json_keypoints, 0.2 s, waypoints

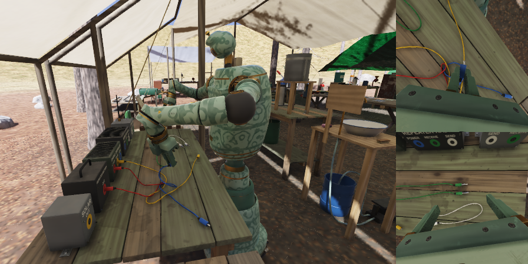R 396 -324 182, 37 11 -92, 24 -97 -2, 110. L 396 319 119, -30 -24 -92, -62 78 0, 13. Base. Camera 427 1017 447, -19 -94 -29, -98 20 -1
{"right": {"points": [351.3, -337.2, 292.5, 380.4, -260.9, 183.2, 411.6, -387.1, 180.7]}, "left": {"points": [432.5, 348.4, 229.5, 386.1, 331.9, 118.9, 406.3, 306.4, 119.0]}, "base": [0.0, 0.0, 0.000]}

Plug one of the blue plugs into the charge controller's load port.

{"left": {"points": [442.6, 329.0, 230.2, 407.9, 296.5, 119.6, 424.3, 285.0, 119.6]}, "base": [-0.1, 0.0, 0.000]}
